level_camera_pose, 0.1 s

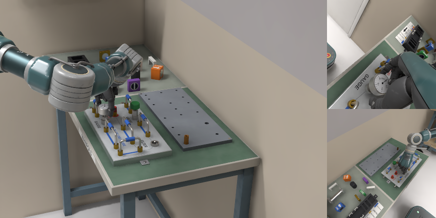R -165 778 1525, 0 100 -1, -59 1 81, 32, tips 15 15 125, 15 79 126, 6 44 74, -10 40 66, -22 39 59. Base. Camera 840, 1 45 89, 100 -2 0
R459695631500600499441501581032t500500500i500500500m500500500r500500500l500500500 B500500500

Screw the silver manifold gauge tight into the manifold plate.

R459694631499600499411500545030t500502500i500498500l501500500
